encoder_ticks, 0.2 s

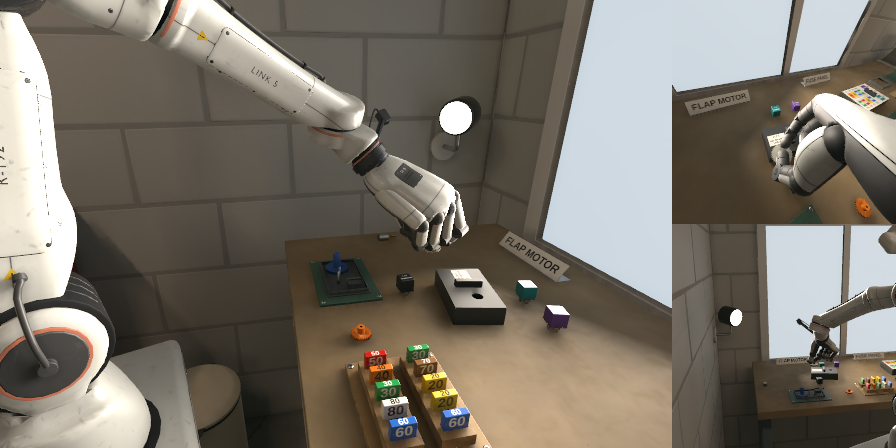R joints -14 1 117 -63 52 107, 638 29 98, 37 17 -91, 38 -92 -1, 0, tips 24 51 155, 26 78 157, 9 64 89, -14 60 80, -31 59 73. Torso joints 385. Base. Camera 192 -420 370, 44 82 -36, 88 -48 -1
1892,2058,3380,1330,2642,3262,0,24,51,155,26,78,157,9,64,89,-14,60,80,-31,59,73,385,0,0,2048

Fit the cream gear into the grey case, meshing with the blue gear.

1831,2002,3435,1331,2684,3279,0,25,60,151,27,70,153,9,64,89,-14,60,79,-30,59,73,385,0,0,2048
